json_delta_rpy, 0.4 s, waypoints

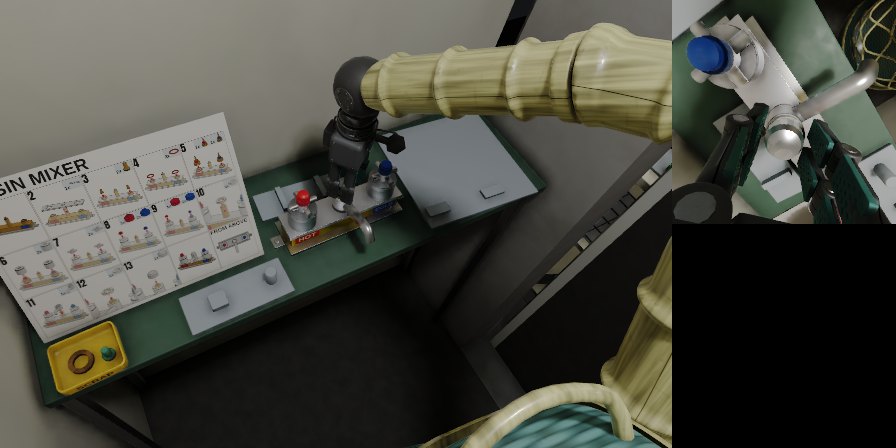R 652 -81 120, 1 0 -100, -75 67 0, 41. Base. Camera 147 155 832, 50 -22 -84, -29 -95 8

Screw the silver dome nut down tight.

{"arm": {"position": {"x": 0.0, "y": 0.4, "z": -0.2}, "rotation": {"roll": -0.2, "pitch": 0.0, "yaw": 40.9}, "grip": 0.38}}
